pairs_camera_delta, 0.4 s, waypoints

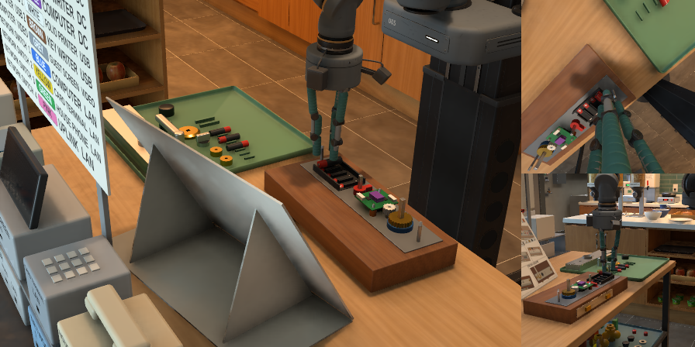R 127 -47 1436, -2 88 48, -46 -44 77, 26. Camera 1567, 1 -87 -49

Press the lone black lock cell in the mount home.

position x=-6 y=+8 z=+14 rotation rx=+0.1 ry=+0.1 rz=-0.1
